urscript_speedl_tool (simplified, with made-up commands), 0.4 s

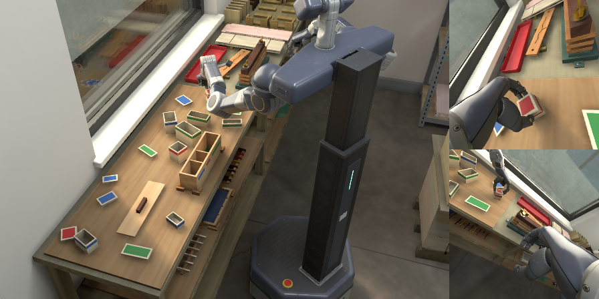R 336 1086 1991, 0 100 0, -91 0 41, 43, tips 15 17 125, 23 76 125, 7 76 125, -10 41 66, -22 39 60. L -89 1245 1930, 8 100 -5, 28 -7 -96, 41, tips 16 -19 124, 24 -75 125, 6 -75 125, -10 -43 56, -22 -42 51. Base. Camera 2117, -1 64 77, 100 2 0

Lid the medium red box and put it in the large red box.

right: speedl(in_tool([0.001, -0.001, -0.001, 0.00, 0.00, 0.00]), a=5)
right: rq_move(140)
right: set_thumb([0.000, 0.000, 0.000])
right: set_index([0.000, 0.000, 0.000])
right: set_middle([0.000, 0.000, 0.000])
right: set_ring([0.000, 0.000, 0.000])
right: set_little([0.000, 0.000, 0.000])
left: speedl(in_tool([0.005, 0.005, 0.026, 0.15, -0.13, 0.00]), a=5)
left: rq_move(186)
left: set_thumb([0.000, 0.000, 0.000])
left: set_index([0.000, 0.000, 0.000])
left: set_middle([0.000, 0.000, 0.000])
left: set_ring([0.000, 0.000, 0.000])
left: set_little([0.000, 0.000, 0.000])
set_base([0.000, 0.000, 0.000])
